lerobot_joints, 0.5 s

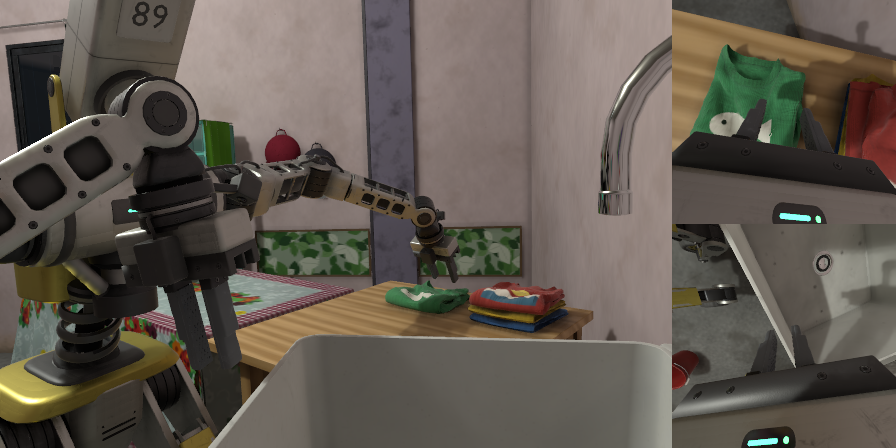R joints 76 44 -53 118 -91 110 -31, 394 -161 233, 12 12 -99, 97 18 14, 22. L joints 66 103 -94 63 80 -48 -129, 200 823 82, 4 52 -86, 98 -17 -6, 48. Torso joints 309. Base. Camera 749 -485 400, -56 82 -12, 83 55 -5
{"right_j1.pos": 75.7, "right_j2.pos": 44.1, "right_j3.pos": -52.5, "right_j4.pos": 118.2, "right_j5.pos": -91.1, "right_j6.pos": 110.2, "right_j7.pos": -31.1, "right_grip.pos": 20, "left_j1.pos": 66.3, "left_j2.pos": 102.6, "left_j3.pos": -93.8, "left_j4.pos": 63.0, "left_j5.pos": 79.6, "left_j6.pos": -48.4, "left_j7.pos": -128.6, "left_grip.pos": 44, "t1.pos": 309.1, "forward.pos": 0.0, "left.pos": 0.0, "turn_left.pos": 0.0}

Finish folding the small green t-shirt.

{"right_j1.pos": 75.7, "right_j2.pos": 44.1, "right_j3.pos": -52.5, "right_j4.pos": 118.2, "right_j5.pos": -91.1, "right_j6.pos": 110.2, "right_j7.pos": -31.1, "right_grip.pos": 20, "left_j1.pos": 65.9, "left_j2.pos": 101.0, "left_j3.pos": -92.1, "left_j4.pos": 63.5, "left_j5.pos": 77.1, "left_j6.pos": -49.8, "left_j7.pos": -126.0, "left_grip.pos": 44, "t1.pos": 309.1, "forward.pos": 0.0, "left.pos": 0.0, "turn_left.pos": 0.0}
